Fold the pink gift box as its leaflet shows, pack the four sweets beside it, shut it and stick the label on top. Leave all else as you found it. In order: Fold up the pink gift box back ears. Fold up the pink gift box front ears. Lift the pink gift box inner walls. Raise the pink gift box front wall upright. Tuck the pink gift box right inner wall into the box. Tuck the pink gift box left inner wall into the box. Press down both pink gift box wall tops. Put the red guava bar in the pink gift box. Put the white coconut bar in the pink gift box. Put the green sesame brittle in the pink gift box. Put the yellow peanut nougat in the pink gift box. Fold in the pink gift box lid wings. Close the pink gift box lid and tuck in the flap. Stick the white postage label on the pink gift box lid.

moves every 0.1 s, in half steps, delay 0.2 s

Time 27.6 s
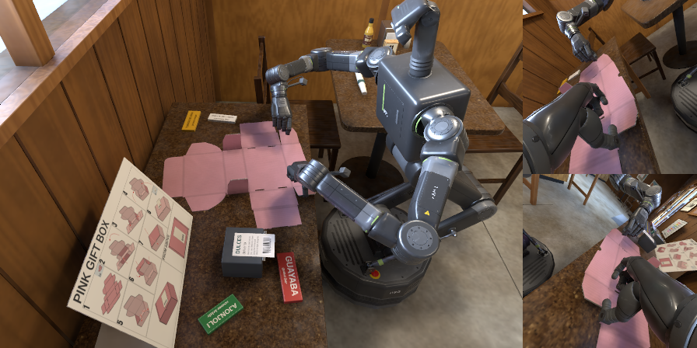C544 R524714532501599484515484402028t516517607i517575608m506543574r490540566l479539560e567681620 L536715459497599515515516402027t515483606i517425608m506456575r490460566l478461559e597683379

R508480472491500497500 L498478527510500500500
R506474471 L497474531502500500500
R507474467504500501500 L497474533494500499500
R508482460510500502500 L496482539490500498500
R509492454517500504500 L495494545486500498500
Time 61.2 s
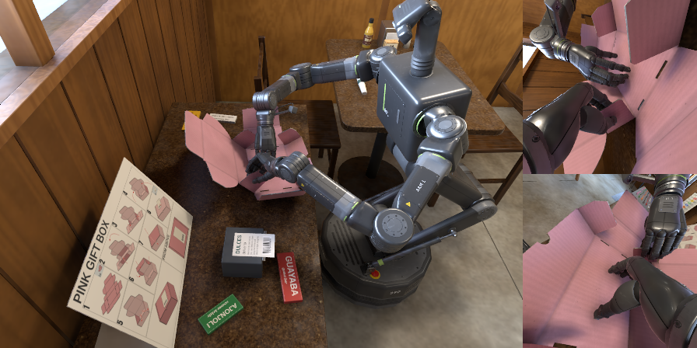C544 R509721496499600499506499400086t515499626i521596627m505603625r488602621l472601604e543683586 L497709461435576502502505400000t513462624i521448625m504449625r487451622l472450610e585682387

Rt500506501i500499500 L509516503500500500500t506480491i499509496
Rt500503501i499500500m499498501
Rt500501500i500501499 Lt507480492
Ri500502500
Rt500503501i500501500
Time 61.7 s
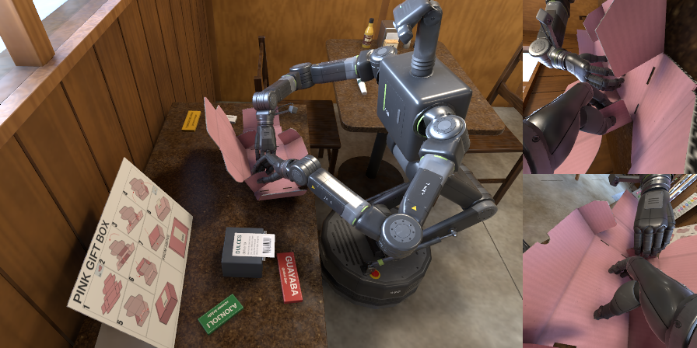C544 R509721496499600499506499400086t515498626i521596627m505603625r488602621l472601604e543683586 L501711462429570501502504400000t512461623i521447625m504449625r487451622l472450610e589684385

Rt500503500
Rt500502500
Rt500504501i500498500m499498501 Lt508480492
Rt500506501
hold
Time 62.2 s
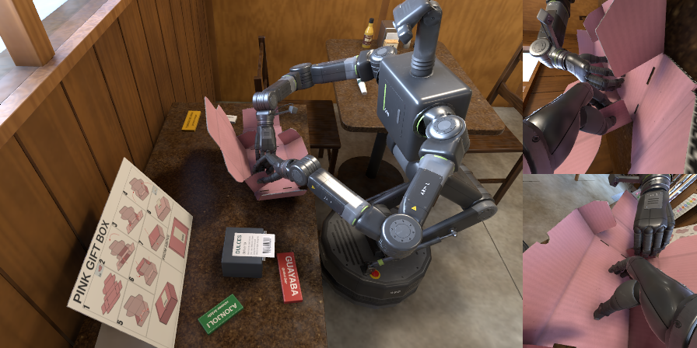C544 R509721496499600498506499400086t516498626i521598627m505602625r488602621l472601604e543683586 L501711462429570501502504400000t513461623i521447625m504449625r487451622l472450610e589684385

Rt500505501 L506512501t508475489i498512495m501505498r502505498
L518512499499492496500t509464480i498518491m501509496r502507497
Rt500503500i500501500 L530512497499486496500t510461478i498520490m501509495
Rt499501500m498498501 L530514499t510462478m501510495r501508496
Rt499503500 L525516502i498521490
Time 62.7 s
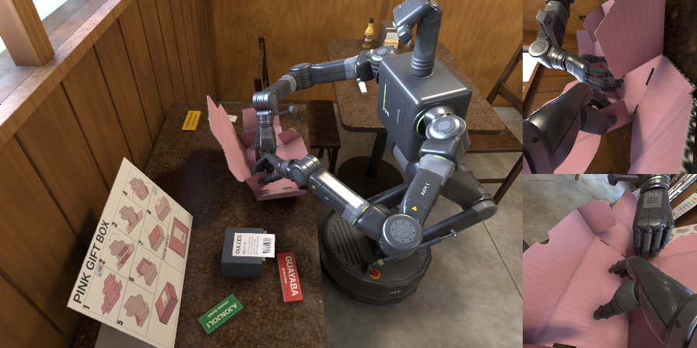C544 R509721496499600499506499400087t516498626i521596626m506603625r488602621l472601604e543683586 L502711462429570500504504400000t514460623i520447625m504449625r487451622l472450610e590684384

Rt499502501 L516516502t510462477
Rt499500500i499501500m498499501 Lr503509496
Rt499499500i500502500 L506508499501498494500
hold
Rt499500500
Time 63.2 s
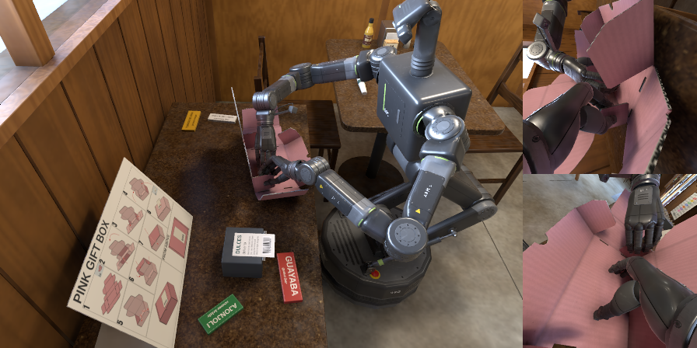C544 R509721496499600499506499400088t516497626i521597627m506602625r488602621l472601604e543683586 L506713462429570497507503400000t515460623i522448625m505449625r486451622l472450610e592685383

Rt499504500i500498500m498498500
Rt499510501i500495501m498497501
Rt500514502i499493501m498496501
Rt499510502i500496501
Rt499506501i500499500m498497501
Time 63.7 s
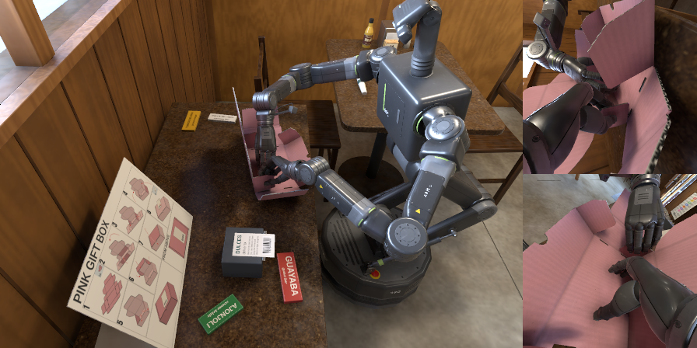C544 R509721496499600499506499400088t516497625i521597627m506602625r488602621l472601604e543683586 L506713462429571497508504400000t515460623i522448625m505449625r488451622l472450610e592685383

Rt499502500i500501500m499498501 L506508499
L512510500499498496500
L516514502499496496500
Rt499501500i500501499 L516512502
R503514506t499500500i500502499
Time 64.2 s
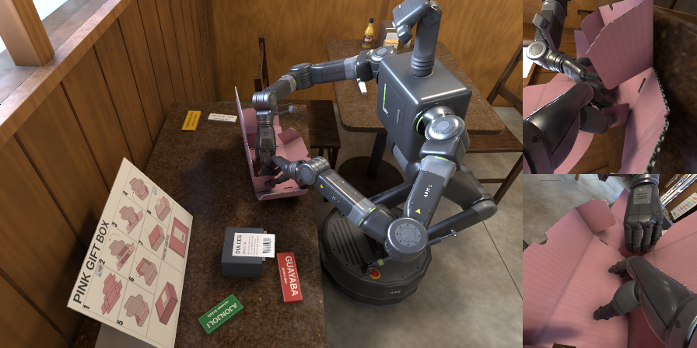C544 R508721496499600499506499400087t516497625i521597627m506602625r488602621l472601604e543683586 L507713462429570497508503400000t515460623i522448625m505449625r488451622l472450610e593685383

R505482503502498498500t499499500m498499501
R514448498502494498500t499502501i500499500r500497500l500498501
R544428493500492500500t500511501i500493500m499496500 Lt509463478i498522488r501509495
R574438495500492500500t500522501i499488501m500494500r500495500l500496502e496474517
R593460498502492498500t500494498i500502499m500499499r500497500l501500500e503484522 Le498498500
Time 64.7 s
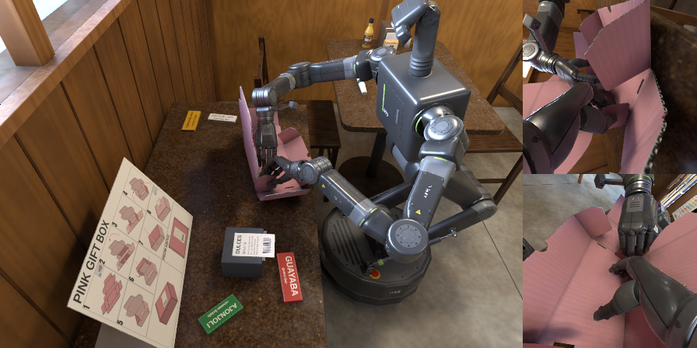C544 R510714495500600500509500400087t515497626i521597626m504601626r488600621l472600605e542681586 L508714462429571496509503400000t516460623i522447625m505449625r488451622l472450610e594686383

R599474497501492496500t500492498i500501499m500496500r500495500l500498501e505492517
R599482499499494496500t500490499i500503499m500499500l500497501 Lr503506497
R599484499499494496500t500510500i500494500m500496500r500495500l500495502
R602490503499494496500t500499499i500499500m500498500r500497500l500499500
R606500504501494496500t500499499i500499500m500495500l500498501
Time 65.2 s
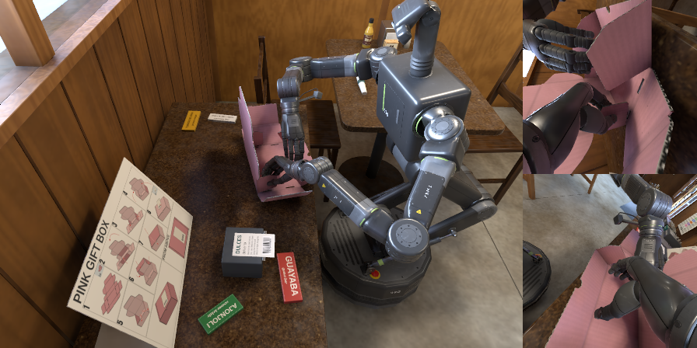C544 R535706494501600500515500401079t515500625i521593626m504596625r488594621l472596607e542677591 L508713462430571496509503400000t516459623i520447625m505449625r487452621l472450610e593685382

R605518510t500499500i500498500m500498500
R591538513t501520500i500488500m500494500
R558564511t500503500i500499500m500499500
R521576505t500514499i500494500m500495500
R486554498t499489499i500507500m500501500 Lt508464479r501507496
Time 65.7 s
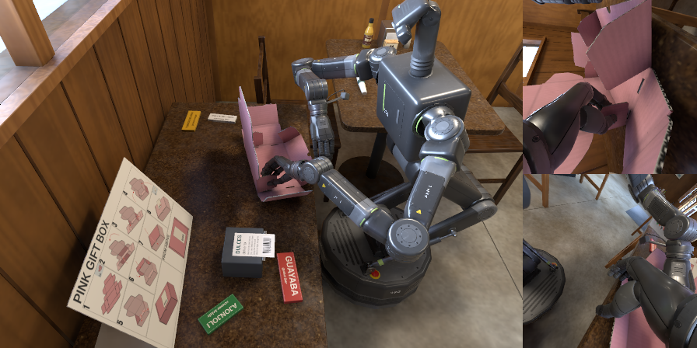C544 R560711496503600501518500402061t516512626i521584626m504590625r488592621l472593608e545681594 L508713462430571496509503400000t516459623i520447625m505449625r488452621l472450610e593685382

R463516494
R452486491
R450474489e484478490
R450472489l494501500e482476487
R448476492l493502500
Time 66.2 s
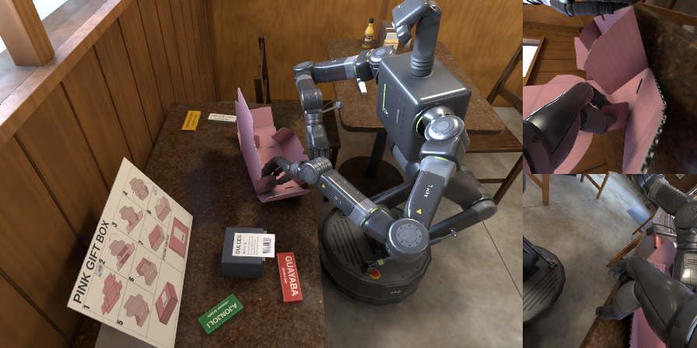C544 R554718495503600500519500402072t515504625i521590626m504590625r488592621l478592608e548686595 L508714462430571495509503400000t516459623i520447625m505450625r488453621l472450610e593685382

R452486493
R461488494l493500500
R473496496l493500500
R484500498l493500500
Rl494502499
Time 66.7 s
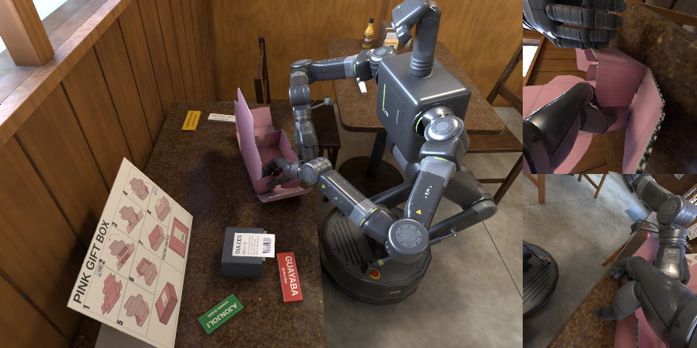C544 R543713493503600500519500402073t515503624i521590626m504590625r488592621l474593608e544682592 L508714462430571496509503400000t516459623i520447625m505450625r488453621l472450610e593685382

R496500501l496502499
Rl496502499
R498498500l497498501 Lt506464479r501505497
hold
Rl498497501
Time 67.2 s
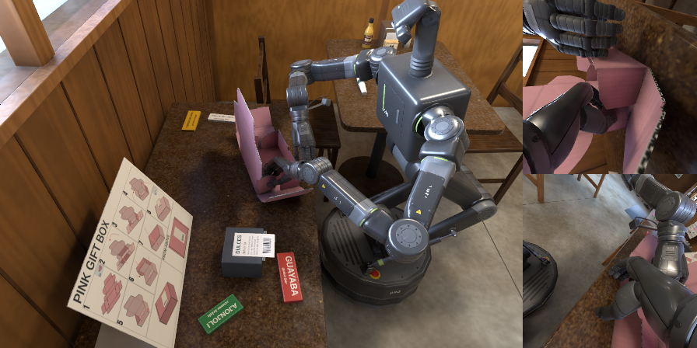C544 R542714493503600500519500402073t515503624i521590626m504590625r488592621l470594607e544682591 L508714462430571495509503400000t516459623i520447625m505450625r488453621l472450610e593685382

Rl497500499
Rl498500500
Rl499497501
Rl499500500
R498498502500498500500l500494502
R490498512500488500500l500496501 L506506501501494504500
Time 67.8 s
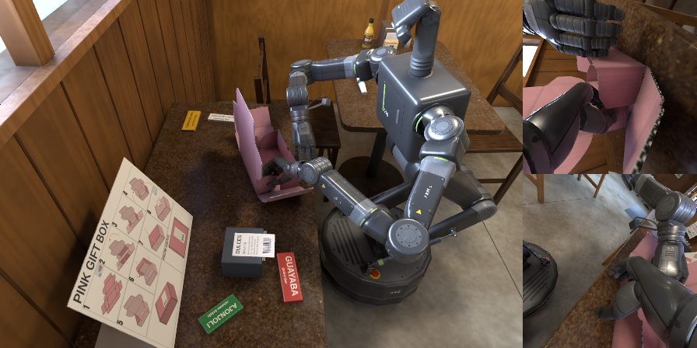C544 R542713493503600500519500402073t515503624i521590626m504590625r488592621l470590608e544682591 L508714462430571496509503400000t516459623i519447625m505450625r487453621l472450610e593685382

R481498519500480500500l500496501 L508508499500486510500
R484496517500484500500l500495501 L510508499498484512500
Rl501496501 L508506499498484512500i500523487m500510494
Rl500497501 L506506499498488512500
R500498500l500498500 L504506501498494512500
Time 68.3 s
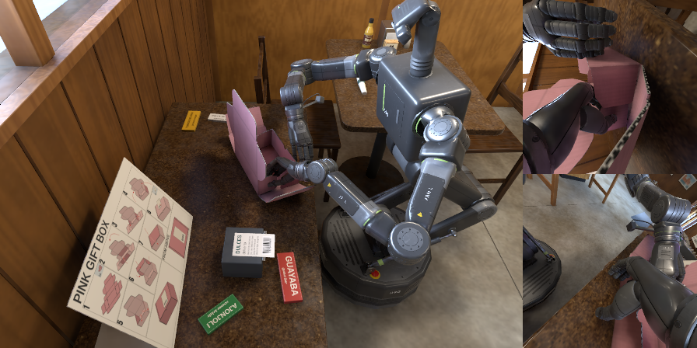C544 R539713496502600500529500404073t515503624i521590626m504590625r488592621l472584610e544681592 L509714461425565489517503402000t516459623i520447625m505449625r487452621l472450610e596689383

L503506504496498515500t506465480m502509495
Rl500501500 L503506504496500515500
L505506503496500515500
R503494504t500501500i500499500m500499500r500499500l500506499 L504508501496498515500
R508472525496506499500t501505500l498509498
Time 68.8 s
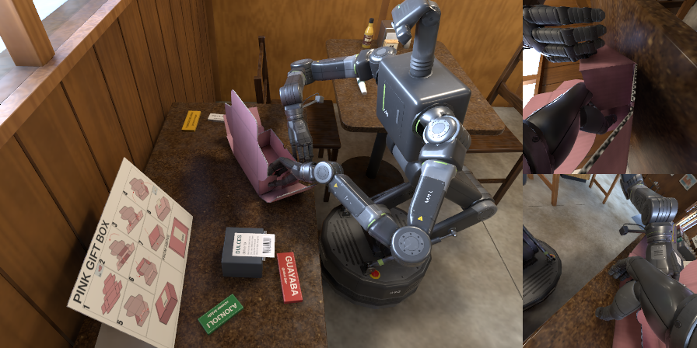C544 R539713496502600500529500404073t515503624i521590626m504590625r488592621l474581610e544681592 L509714462418556485520504402000t516459623i520447625m503449625r487451621l472450610e599694384

R511444549488512500500t501512500i500496500m500497500r500498500
R514430569484516500500t501523499i500490500m500493500
R512428577482518499500t501523497i500488499m500491499r500497500l499500500
R492438582480518499500t500493500i500502500m500499500
R472452585480518499500t499487501i500503500m499500500r500495500l499498500e574472588 Lt504466481m502510494
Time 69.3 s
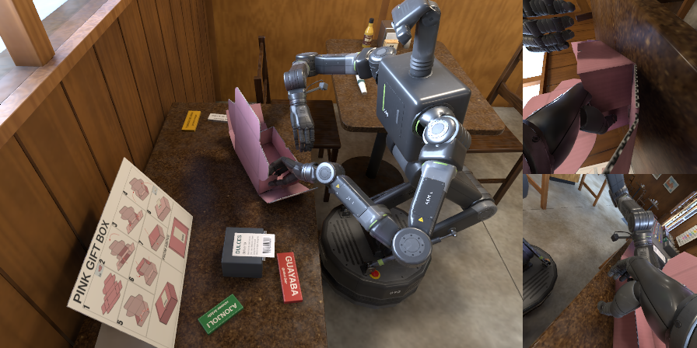C544 R541702506502600491521491403051t516519624i521583626m504586625r488590621l473591609e549678603 L509714462416553485521504402000t516459623i520446625m503449625r487451621l472450610e600696385

R456466585480520499500t499484501i500505500m500503500r500498500l500498500
R446474585478520499500t500495500i500499500m500499500r500497500l500497500
R438482586478520499500t500499500 Lm500511494
R436486585480518501500t500502500i500498500m500498500r500497500l500497500
R436486583480518501500t500507500i500498500
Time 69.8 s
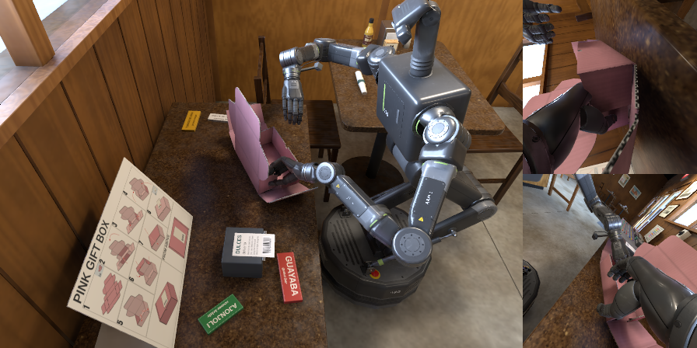C544 R531692528499596472503472404060t515509624i521584626m504584625r488585621l472587609e569672624 L509713462416553485521504402000t516459623i520447625m505449625r487451621l472450610e600696385

R437488578480518499500t500502500i500499500m500498500l500497500
R433492577478516499500t500505500i500497500r500498500
R428500572476512502500t501515498i500491499m500495499r500496500l500496500e511504504
R420510561474508502500t500502500i500496500m500496500
R412520550470502503500t500509499i500495500m500496500r500495500l500496500
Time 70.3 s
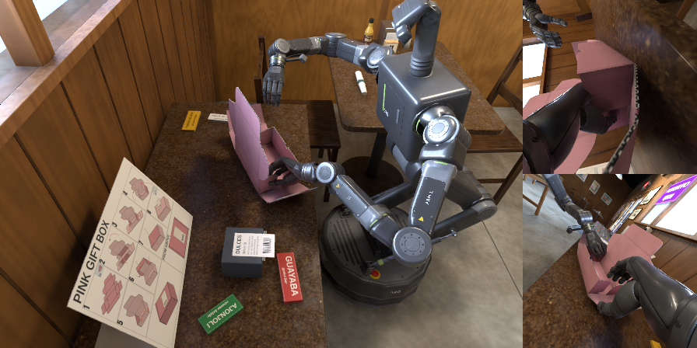C544 R514689548493588454489453412052t515515625i521581626m504582625r488582621l472583609e581669632 L509713462416553485521504402000t516459623i520447625m501450625r487451621l472450610e600696385

R408532532468494503500t499495501i501500500m500499501r500498500
R412542517470492504500t500501500i500498500r500497500l500497500
R435556498474494504500t500496500m500498500
R463562485478500503500e470562446
R487542484488502502500t500498500 Lt503466481
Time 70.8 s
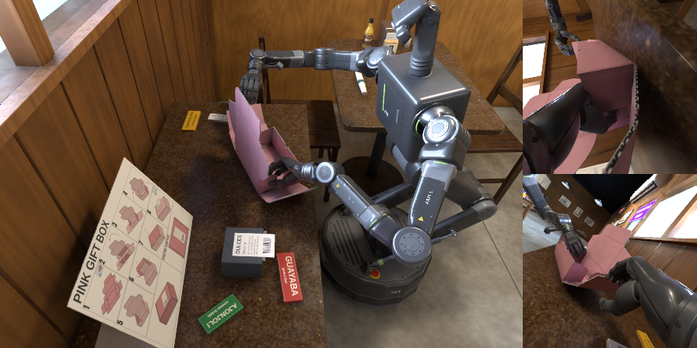C544 R491696558492572431492431428041t515520624i521575625m504578625r488577621l473578609e570681622 L509714462417553485521504402000t516459623i520447625m501450625r487451621l472450610e600696385

Rm500499500
hold
hold
hold
Lm504511493
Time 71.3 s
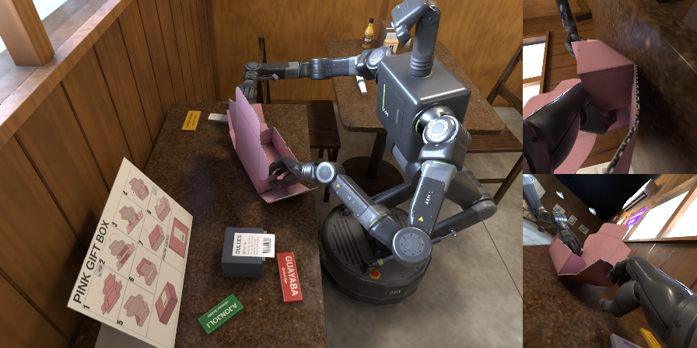C544 R488704555491567426492426434042t515518624i521575625m504575625r488576621l473577609e566690615 L509714462416553485521504402000t515459623i520446625m501450625r487451621l472450610e600696385

hold
hold
hold
Lt502466481m497513492
hold
R502496500
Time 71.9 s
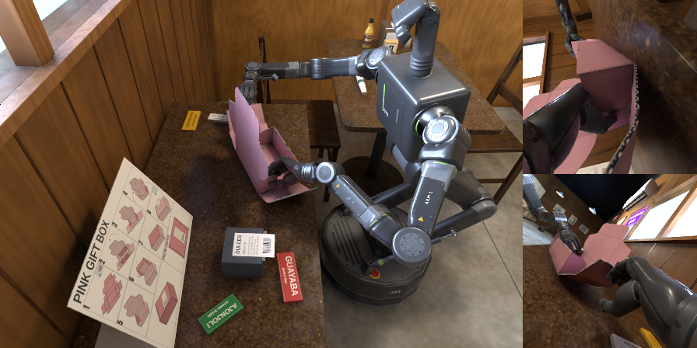C544 R488704555491567426492426434042t515518624i521575625m504575625r488576621l473577609e566690615 L509714462416553485521504402000t516459623i521447625m508449625r487451621l472450610e600696385

Li499523488m503511494
hold
hold
Lt501466482m498513492
hold
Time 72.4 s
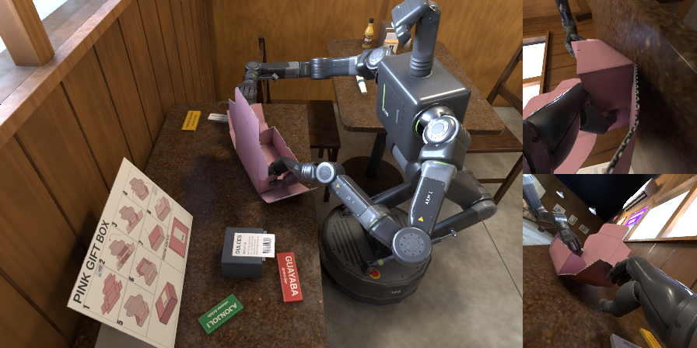C544 R488703555491567426492426434042t515518624i521575625m504575625r488576621l473577609e566689615 L509714462416553485521504402000t516459623i521447625m507449625r487451621l472450610e600696385

R497500496t500499500i500502500m500501500r500501500l500502500
R480510485500490500500 Lt502466481m502511493
R460522474500480500500
R458518460502474502500t500497500i500503500m500503500r500503500l500503500
R482490450507474505500i500502500
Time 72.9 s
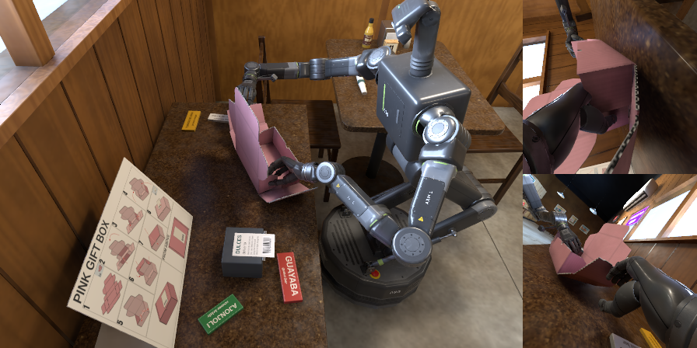C544 R486704555493567426493426433043t515518624i521576625m504576625r488577621l473579609e563690612 L510713462416553485521504402000t515460623i521447625m502450625r487451621l472450610e600696385

R509460440513478508500t500496500i500503500m500504500r500504500l500503500
R522450434514480510500
R525452425514482512500
R525460421515482516500e486482490
R525470421513484520500e488484490
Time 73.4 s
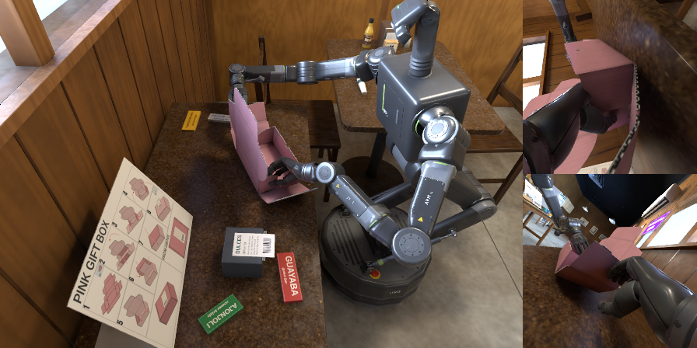C544 R483701542505572431511430429051t515514624i521579625m504580625r488581621l473582609e550686599 L510714462417553485521504402000t515459623i521447625m503449625r487451621l472450610e600696385

R525484423511488523500i500501500
R525496427510492525500
R521512440510496525500
R515524453510502527500i500502500
R513532464514506528500i501503500
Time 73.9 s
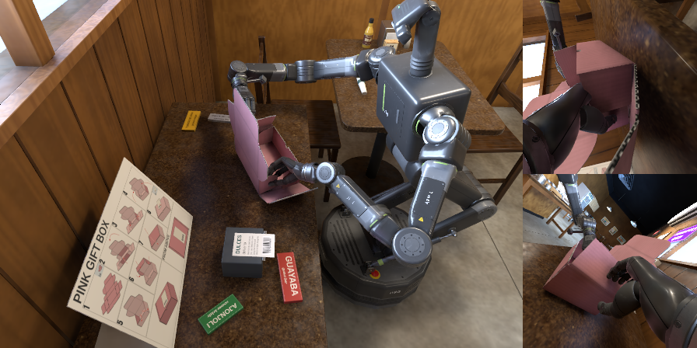C544 R489696522499580440532443424052t515513624i521579625m504581625r488581621l473583609e547683596 L510714462417553484521504402000t515459623i521447625m503450625r487451621l472450610e601696385

R510538474516508528500t500501500i501500500r500497500l500498500
R508538485516508526500t501510500i500495500m500498500
R505538493514506526500t501520497i500488499m500495499r500495500l500495500e513502520
R502532500514506526500t502526495i500486498m500493499r500495500l500495500
R501526504513504522500t501513497i500492499m500496499
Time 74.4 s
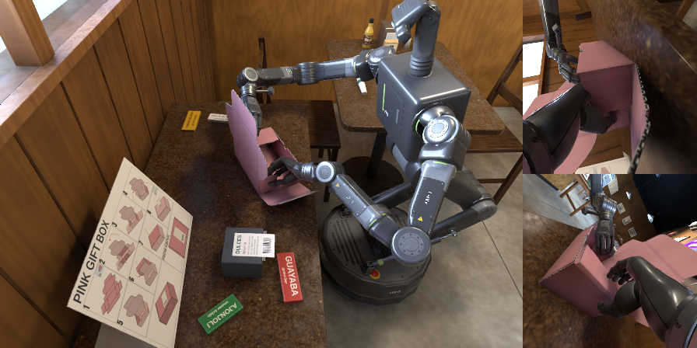C544 R490704514477584451540462416050t515515624i521580625m504580625r488579621l473581609e551686599 L509714462417553484522504402000t515460623i521447625m503449625r487451621l472450610e600696385

R502514502508502511500t502506499i500491499m500495500r500494500l500494500
R504506499503500504500t502499501i500495500r500493500l500493500
Rt502497501i500497500 Lt501466482m502512493
Rt501497501r500495500l500496500
Rt500498501i500499500l500497500
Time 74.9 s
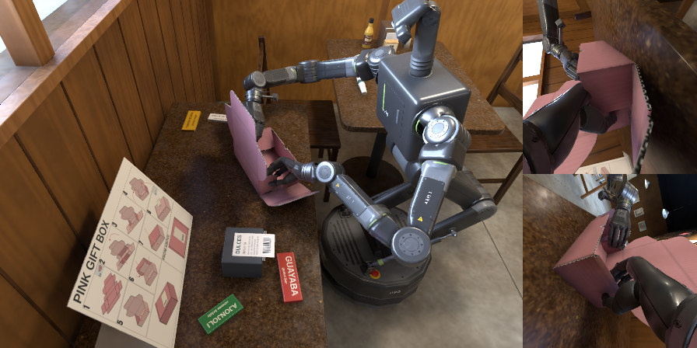C544 R490710515463584459542476413025t515530622i521569625m504572624r488571621l473573609e553686602 L509714462417554483522504402000t515459623i521447625m503449625r487451622l472450610e600696385

Rt500498501i500500501
Rt500498501m500500501
hold
Rt500498500
Ri500500499m500499500r499503500l500503500
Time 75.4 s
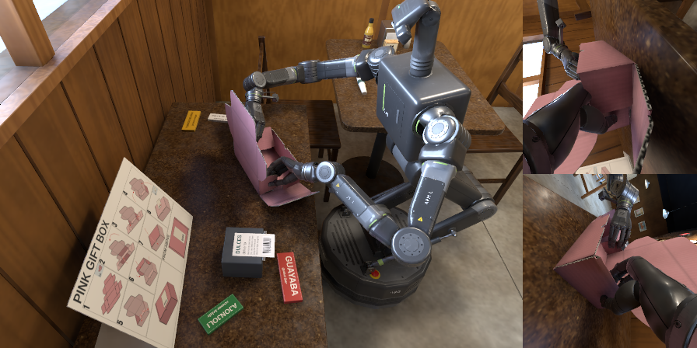C544 R490710515464584459542476413030t515526624i521570626m504571625r488566621l473568609e553686602 L509714462417553484522504402000t516460624i521447625m508449625r487451621l472450610e600696385

Rt500493500i500505499m500504500r500510500l500510500
Ri500506500r500509500
Ri500505500
Ri500502500 Lt501465481i498522489m497513492r502508496
hold
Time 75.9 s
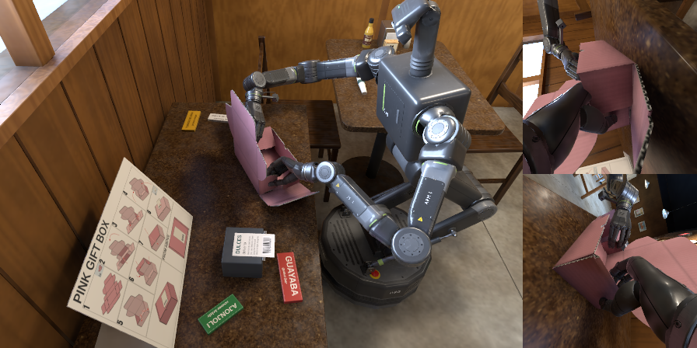C544 R490710515464584459542476413040t515520624i521575625m504574625r488574621l473576609e553686602 L509714462417553484522504402000t516460624i521447625m508449625r487451621l472450610e600696385

hold
Ri500499500
R499504496505500503500t500503500m500499500r500496500l500496500 Lt502466481i498522488m501512493r502509495
R500518490510498511500t500508499i500497500m500498499
R500528488517496516500
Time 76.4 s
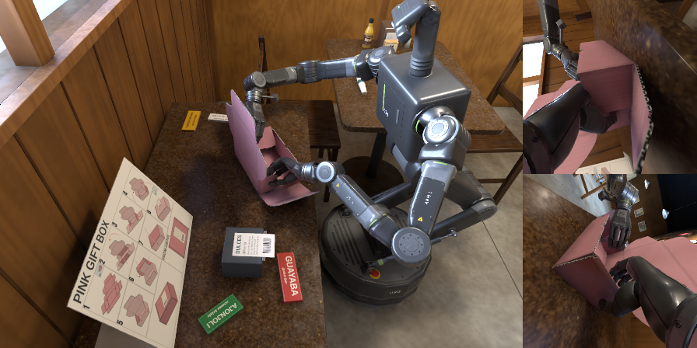C544 R490710515464584459542475413043t515518624i521578625m504575625r488576621l473578609e553686602 L509714462417553484521504402000t515460624i521447625m504449625r487451622l472450610e600696385

R501532492518498513500i500496500m500498500r500498500l500498500
R501526496516500510500t500505500i500496500m500498500r500498500l500498500
R502518500513500506500t501505500i500495500m500498500
R502508502509500505500t501507499i500495499m500497499r500498500l500498500
R500504502t501508498i500494499m500496499r500498500l499497500
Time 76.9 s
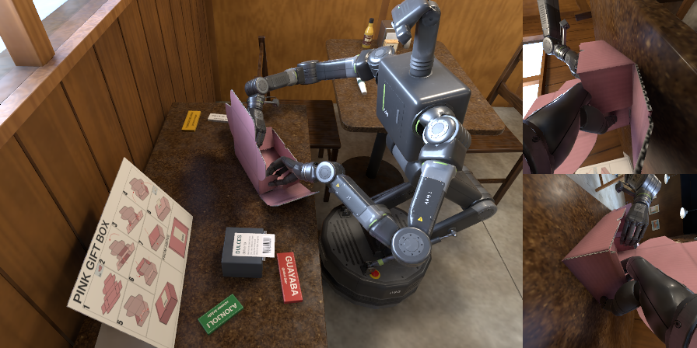C544 R490716513456584469545490411035t515525623i521575625m504573625r488571621l473573609e552686601 L509714462417553484521504402000t515460624i521447625m503450625r487451622l472450610e600696385

R499504504498500500500t501509498i500493499m500496500r500498500
R499502506493500497500t502510498i500493499
R497500509489500494500t502510498i500492499m500497500r500499500l500499500
R497500509484500490500t502511498i500491499m500495499r500498500l500499500
R498500510482500491500t502511497i500489498m500494498l500498500
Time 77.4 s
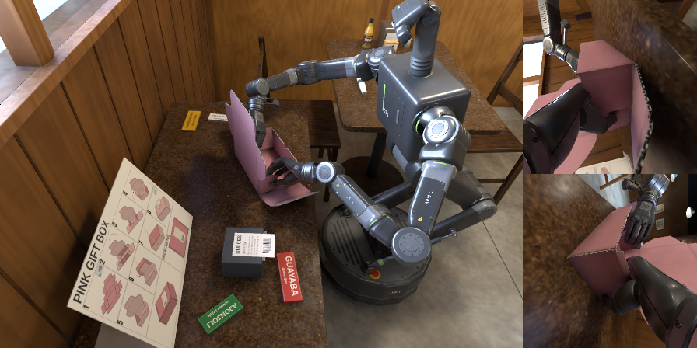C544 R489718514455584470545493411028t514529623i521573625m504570625r488568621l472570609e552686601 L509714462417553484522504402000t515460624i521447625m503450625r487451622l472450610e600696385

R498500510482500491500t503511497i500488498m500492498r500498500
R495500509483500492500t503512497i500488498m500491498r500497499l500498500
R495500507485502492500t503512497r500496499
R497500507489502494500t503514496i499488497m500491497l500498500
Rt504515496i499488497m500490497r500496499
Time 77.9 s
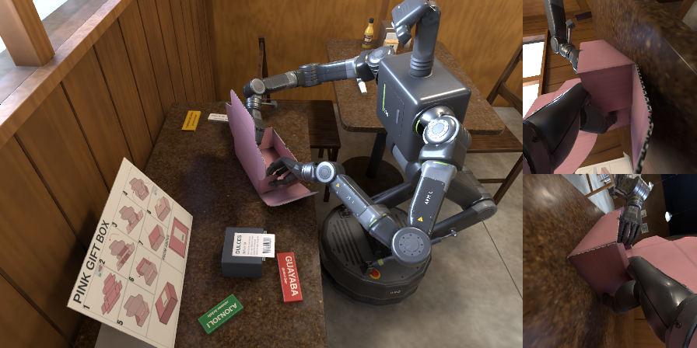C544 R489718515462582458545477414023t514532622i521571625m504569625r488568622l472568609e554690601 L510714462417553484521504402000t515460624i521448625m503449625r487451622l472450610e600696385

Rt504516495i499487496m500490496r500495499l500498500
R499498504t505517494m501490496
hold
Rt505519494i500488497m501490497r500494498
hold
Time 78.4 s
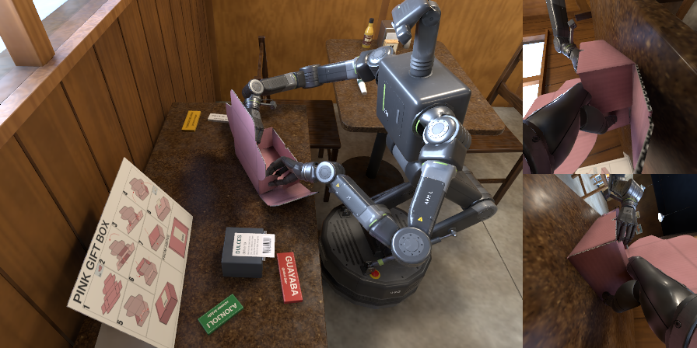C544 R489718515464582455544472414018t514534622i521567625m504567625r488567622l472566609e555691601 L509714462417553484521504402000t515460624i521448625m503449625r487451622l472450610e600696385

Rt505520493i500487497m500489496l500498500 Lt501466482r503510495
R498498502496500501500t505521491i499487496l500497500
Rt506522491i499487496m500489495
hold
Rt506523490i499486495m500489495r501494498l500496499
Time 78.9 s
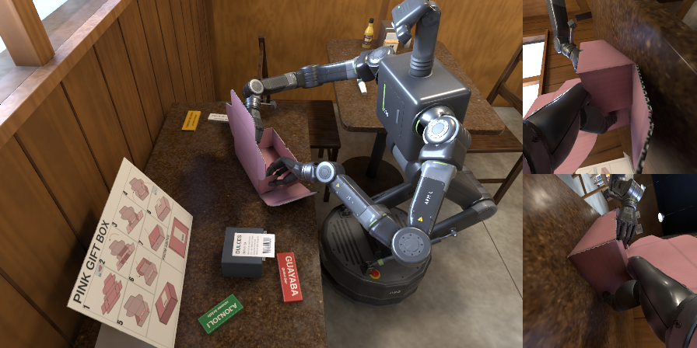C544 R489718516464581455544472415015t514536622i521565625m504565625r487566621l472566609e555691601 L509714462417553484521504402000t515460624i521448625m503449625r487451622l472450610e600696385

R500502500
R500508500494502499500t506525489i499486495m500489495
R500514500496502499500
R502520500500500500500t507527488i500486495m500489495
R502524498505500503500
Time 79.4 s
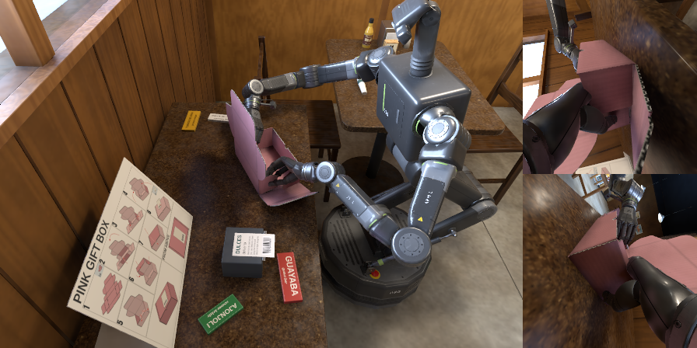C544 R488718516464581454544472415013t514536622i521564624m504564625r488565621l472566609e555691601 L509714462417553484521504402000t515460624i521448625m503450625r488451622l472450610e600696385

R503528495507500505500t508527487m500490495r500494498e500500502
R503528495507498505500t506529485i499487495m501493497r500497499l500497500
R503528493503498504500t506529484r500497500
Rt506529484i499489495
Rl500497500
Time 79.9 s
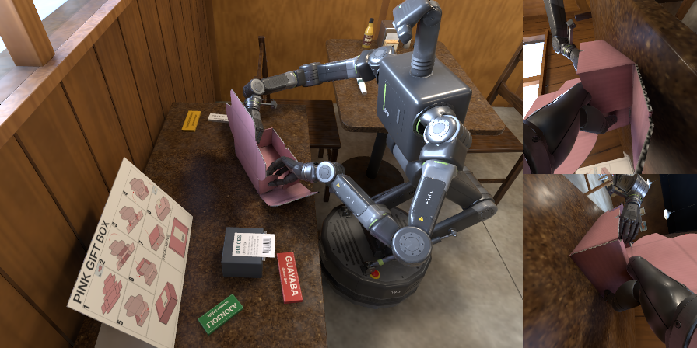C544 R488718516462583460543478413004t514539621i521558623m504559623r488562620l472565609e554689601 L510714462417553484521504402000t515460624i521448625m503450625r488451622l472450610e600696385

Rr500496499
hold
hold
Rl500498499
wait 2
R503514495483498496500t506526487i500491496
R502504500472498490500t505520491i500494498m500497499r500497499
R502510498477498493500t505516494i500497499m499499500r500498500l501498500
R501518496490498501500t505514495i500499500m499500500l500498500
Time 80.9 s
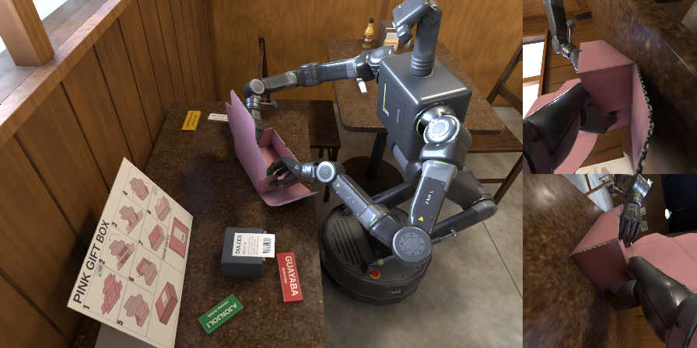C544 R488719516463583458542475413004t513540621i520558623m505560623r487562621l472565609e554690601 L510714462417553484521504402000t515460624i521448625m503450625r488451622l472450610e600696385

R501524496499496504500t505513496i500501501m500501500
R503528495503496506500t504511497i500501501m500501500
R503530493507496505500t504509497
R505530491507496507500t504508498
Rt503507498i500500499
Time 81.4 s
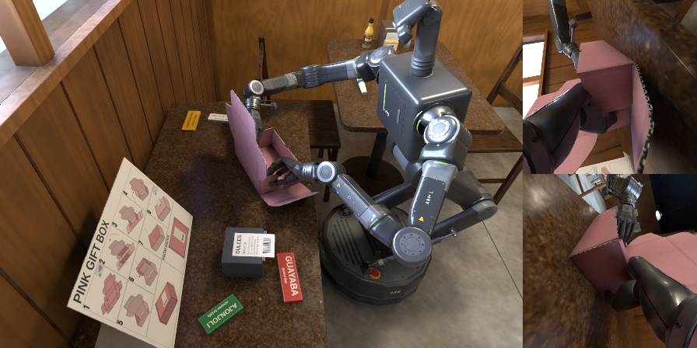C544 R488719516463581455542471414007t513538621i520559623m504561624r487562622l472567609e555691601 L510714462417553484522504402000t515460624i521448625m503450625r488451622l472450610e600696385

R505528491501498504500t503506498
Ri500501500
hold
Rt503508498i500499500m500499500
hold
hold
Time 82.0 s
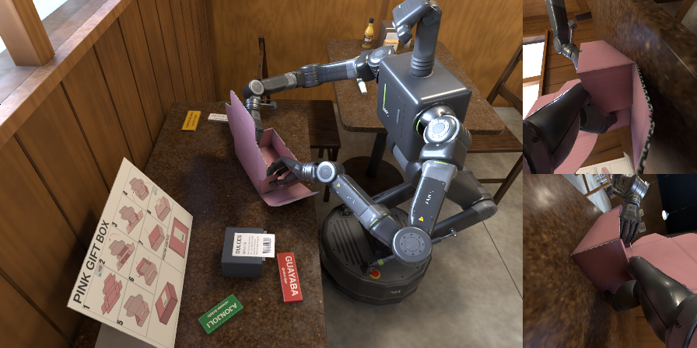C544 R488719516463583458543475413008t513538621i520560623m504561624r487562622l472566609e554690601 L510714462417553484521504402000t515460624i521448625m503450625r488451622l472450610e600696385

R505522493t502504499i500500501r500499500l500499500 L495512495t499482493i499512495m501506497r501505497
R507518495501498504500t500501500i500501500 Lt499500500i500501500m500501500r500501500
R505512495t500499500i500502500m500501500r500501500l500501500 L497512494t500501500i500499500m500499500r500499500l500499500
R505508495t500499500i500502500m500502500r500502500l500502500 Lt500499500i499500500
Rt501499499i500503500m500503500r500503500l500503500 Lt500499499i500500499
Rt501498499i500503500m500504500r500503500l500503500 Lt500500499i500499499m500499499r500499500l500498500
